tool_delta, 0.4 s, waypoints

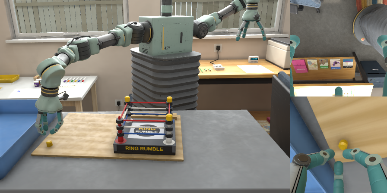R -384 451 890, -21 98 2, 57 14 -81, 18, tips 0 -17 146, 15 9 146, -14 8 146. L 576 200 1487, -1 100 0, -89 -1 -47, 142, tips 0 82 147, 71 -41 147, -71 -41 147. Base. Camera 528, -1 34 94, 100 2 0

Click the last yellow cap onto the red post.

R506506534500500500499t500500501i500500500m500500500 L500500500500501500500 B500500500
